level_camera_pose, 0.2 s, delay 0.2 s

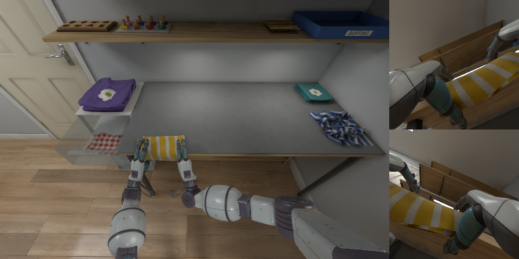R -75 701 473, -19 3 98, 0 -100 3, 97, tips 21 -1 153, 30 116 155, 6 116 155. L -256 708 476, 22 2 98, 0 100 -2, 116, tips 21 10 153, 30 -126 155, 6 -126 155. Base. Head 0 49. Camera 1493, 0 75 66, 100 0 0
R481675368481503598500400503097t500500500i500500500m500500500 L436677369522502598500600498116t500500500i500500500m500500500 B500500500 E500500

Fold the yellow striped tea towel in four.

R481674367481502598500400503097 L436675367522502598500600498116
